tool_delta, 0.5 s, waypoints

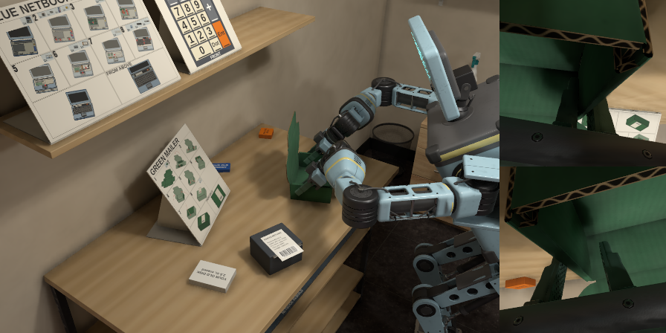R 199 1028 1603, -63 76 16, -25 0 -97, 40. L 149 1033 1400, -65 76 9, -25 -10 -96, 11. Base. Camera 1075, -1 55 83, 100 2 0

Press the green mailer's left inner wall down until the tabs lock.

R500500500 L500501500507500494494 B500500500
